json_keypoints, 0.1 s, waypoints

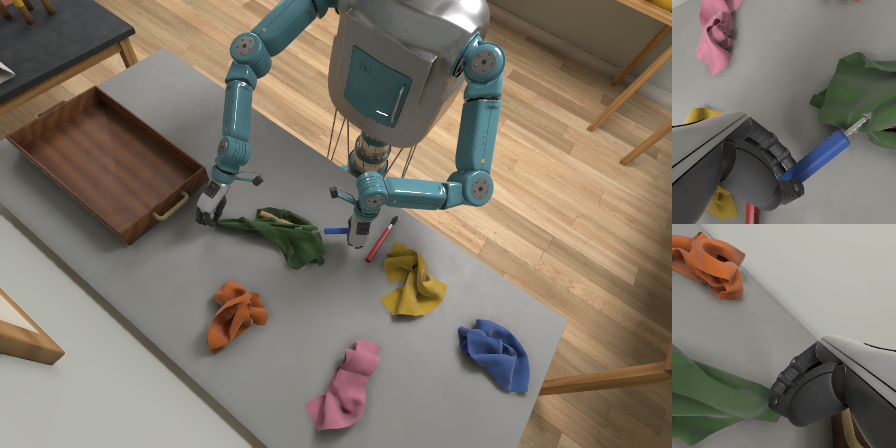R 684 -145 829, 14 0 -99, 99 0 14, 0, tips 16 42 122, 21 56 124, 5 57 124. L 470 192 864, -36 -32 -87, -64 -59 49, 13, tips 15 -31 124, 21 -58 125, 4 -58 125. Base. Camera 949 357 1792, -44 -20 -87, -60 79 12
{"right": {"points": [667.9, -145.5, 948.2, 674.3, -145.1, 828.0, 694.1, -145.0, 830.7], "thumb": [16.2, 42.4, 122.4], "index": [21.0, 56.1, 124.2], "middle": [4.6, 57.0, 123.6]}, "left": {"points": [513.7, 231.0, 968.4, 459.6, 182.4, 871.6, 480.6, 201.7, 855.6], "thumb": [15.0, -30.6, 124.3], "index": [20.8, -58.0, 124.9], "middle": [3.6, -58.5, 125.1]}, "base": [0.0, 0.0, 0.000]}

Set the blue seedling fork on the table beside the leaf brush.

{"right": {"points": [667.9, -145.7, 947.8, 673.8, -145.3, 827.4, 694.6, -145.3, 830.3], "thumb": [16.6, 47.5, 120.4], "index": [20.6, 51.1, 122.4], "middle": [4.6, 56.0, 123.2]}, "left": {"points": [519.0, 248.8, 962.3, 457.8, 196.9, 872.4, 470.3, 207.3, 860.2], "thumb": [16.0, -49.9, 118.2], "index": [19.9, -46.6, 121.0], "middle": [4.1, -51.5, 122.3]}, "base": [0.0, -0.6, 0.000]}
